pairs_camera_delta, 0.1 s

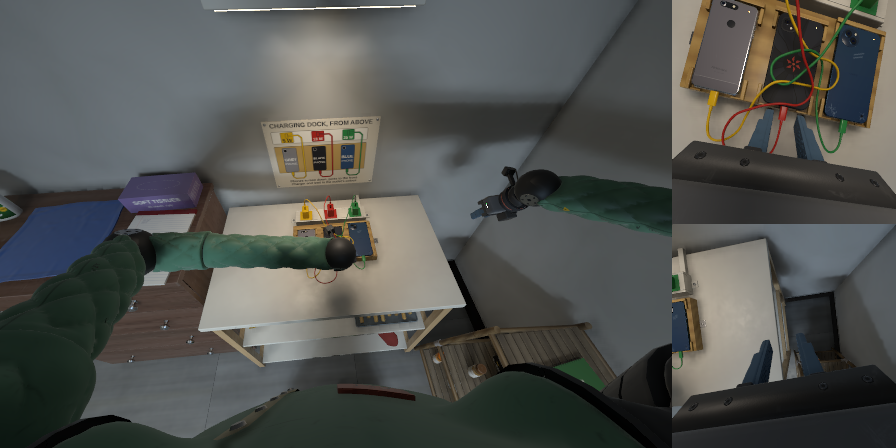R 466 -31 783, -7 27 96, 98 -14 11, 34. L 2 123 863, -4 20 98, 100 -8 6, 30. Base. Head -6 50. Camera 1612, 0 -64 -77

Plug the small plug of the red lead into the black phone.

R: position x=+0 y=+0 z=+0 | L: position x=-21 y=-12 z=-32 rotation rx=-0.1 ry=+0.8 rz=+1.2 | base forward=+0 left=+0 turn_left=+0.0
